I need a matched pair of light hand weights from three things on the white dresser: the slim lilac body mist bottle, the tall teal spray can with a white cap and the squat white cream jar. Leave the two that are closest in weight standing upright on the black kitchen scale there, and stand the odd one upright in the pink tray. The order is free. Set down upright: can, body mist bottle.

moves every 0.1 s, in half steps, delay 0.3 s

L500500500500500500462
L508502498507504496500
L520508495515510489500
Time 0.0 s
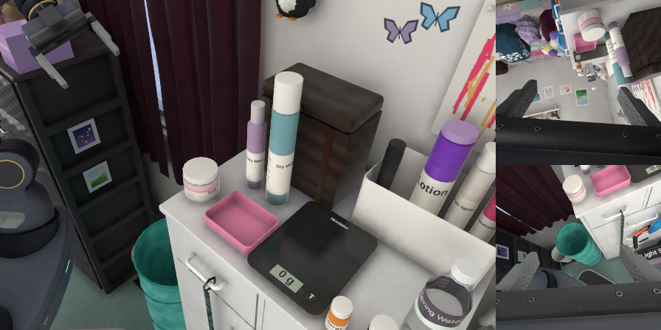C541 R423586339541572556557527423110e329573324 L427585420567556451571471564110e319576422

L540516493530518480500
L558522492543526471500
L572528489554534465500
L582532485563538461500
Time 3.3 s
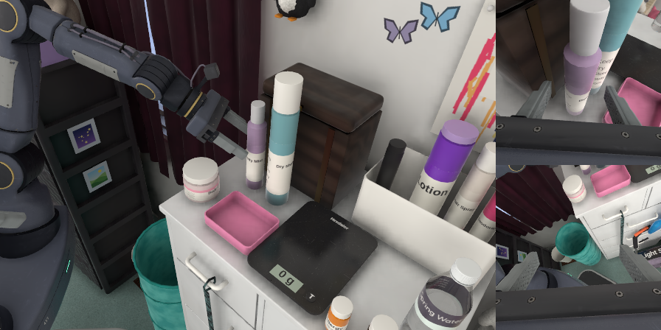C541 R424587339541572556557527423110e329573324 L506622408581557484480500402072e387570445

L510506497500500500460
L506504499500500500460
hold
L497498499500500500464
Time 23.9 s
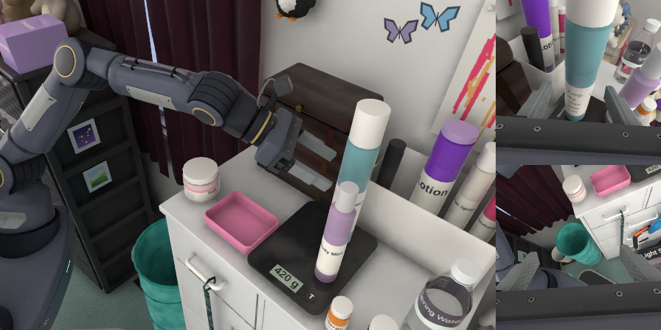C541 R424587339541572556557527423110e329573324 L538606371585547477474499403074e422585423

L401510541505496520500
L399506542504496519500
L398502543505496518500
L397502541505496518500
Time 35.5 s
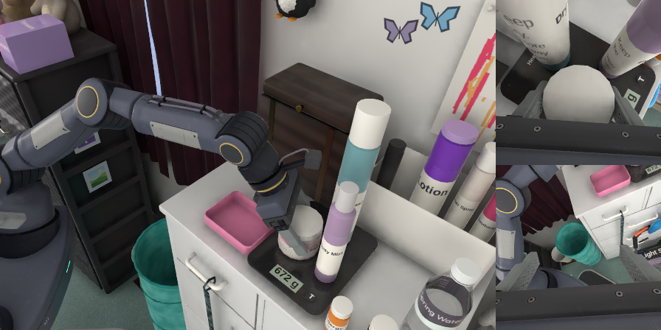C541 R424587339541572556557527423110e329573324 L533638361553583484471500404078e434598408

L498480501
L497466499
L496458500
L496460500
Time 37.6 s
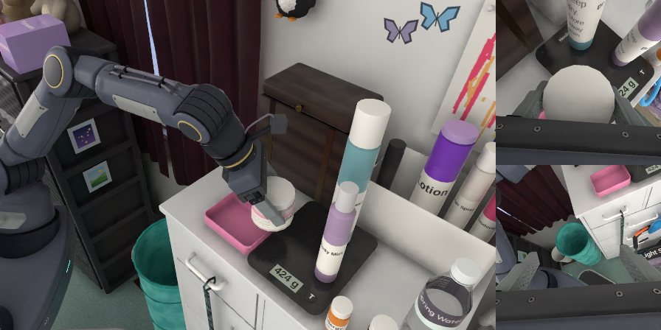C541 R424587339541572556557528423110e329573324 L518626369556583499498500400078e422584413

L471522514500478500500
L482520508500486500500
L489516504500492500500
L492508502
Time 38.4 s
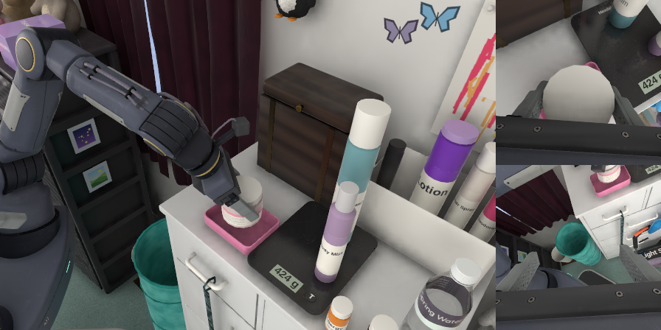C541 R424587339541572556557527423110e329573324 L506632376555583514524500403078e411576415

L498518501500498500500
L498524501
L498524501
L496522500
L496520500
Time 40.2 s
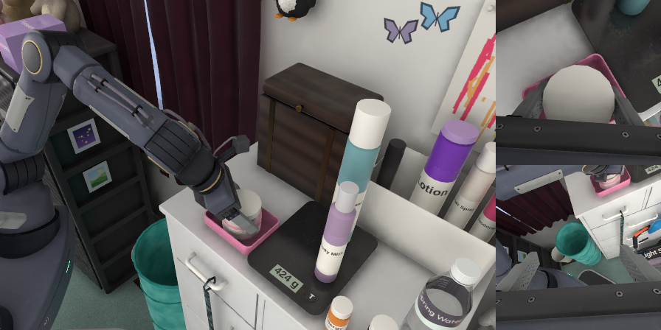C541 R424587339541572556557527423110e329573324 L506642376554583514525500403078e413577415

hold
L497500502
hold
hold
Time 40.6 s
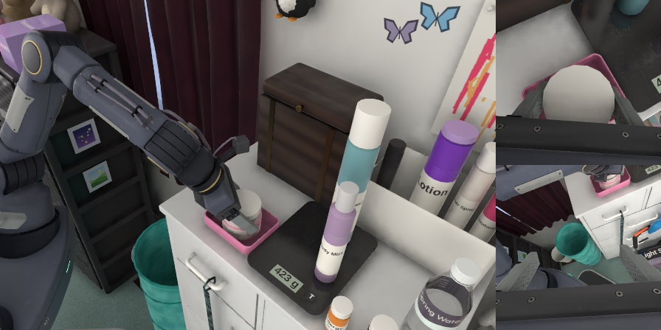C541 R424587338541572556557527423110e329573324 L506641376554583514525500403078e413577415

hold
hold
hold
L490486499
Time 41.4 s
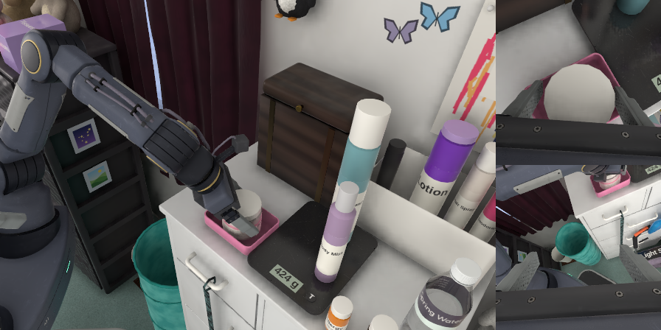C541 R424587339541572556557527423110e329573324 L505640376554583514525500403094e413577415

L447420489
L452428488
L460440491
L468456493
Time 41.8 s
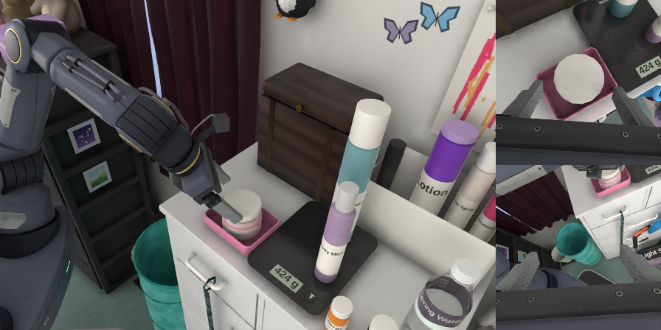C541 R424587339541572556557527423110e329573324 L496627374554583514524500403094e406573417

L479470496
L490484499
L496494500
hold
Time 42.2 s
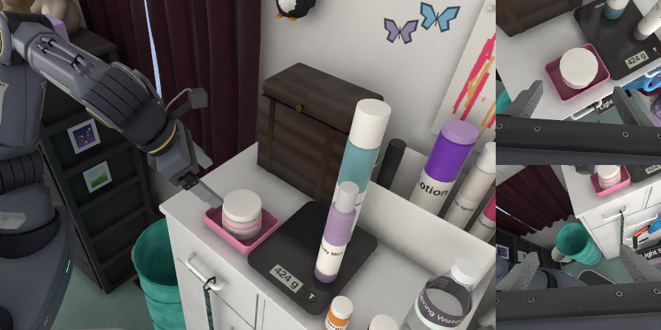C541 R424587338541572556557527423110e329573324 L489616372554583514525500403094e400570418

hold
hold
hold
hold
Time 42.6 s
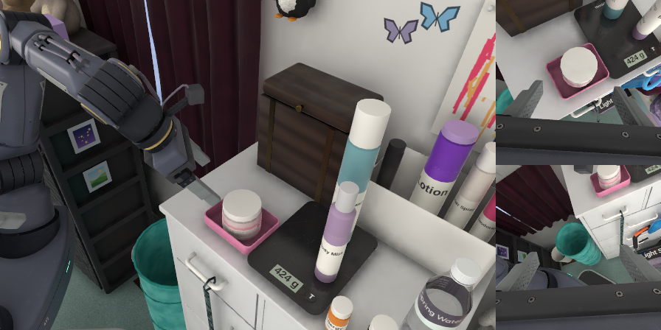C541 R424587338541572556557527423110e329573324 L488615372554583514525500403094e400570418

hold
hold
hold
hold
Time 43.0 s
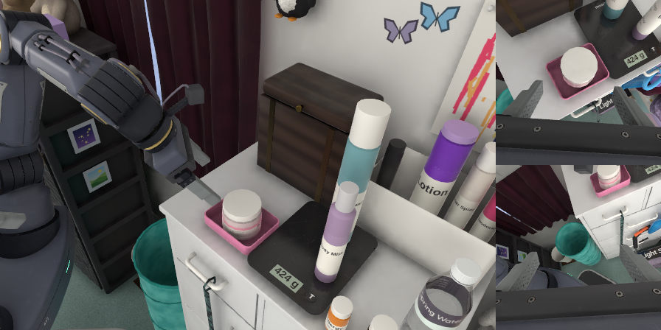C541 R424587338541572556557527423110e329573324 L488615372554583514525500403094e400570418

hold
hold
hold
hold
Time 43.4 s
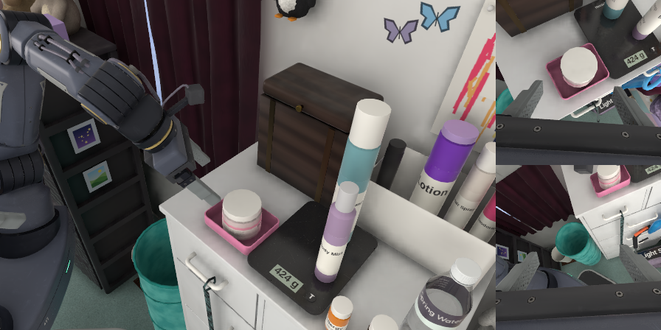C541 R424587338541572556557527423110e329573324 L488615372554583514525500403094e400570418

done
